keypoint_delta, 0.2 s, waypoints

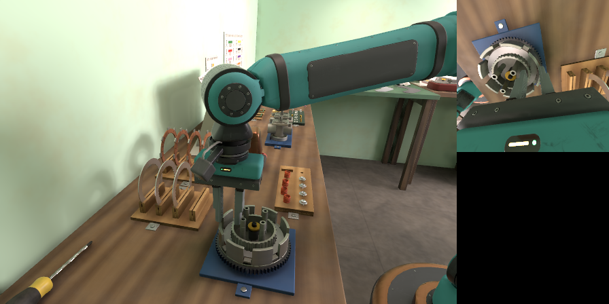R 4 303 411, 0 100 0, -97 0 23, 24. Camera 371, 0 39 92, 100 -1 0

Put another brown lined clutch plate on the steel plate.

R500487499499500502499500502
